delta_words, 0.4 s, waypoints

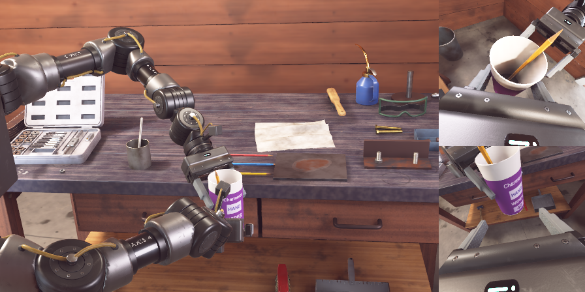R -34 711 1138, 11 50 86, 99 0 -13, 110. L -25 687 1231, 42 57 -71, -86 0 -51, 76. Camera 1609, -2 41 91, 100 6 0

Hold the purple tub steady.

R left 1 up 1 tipaway 0 L down 2 near 6 tipaway 0 close 6
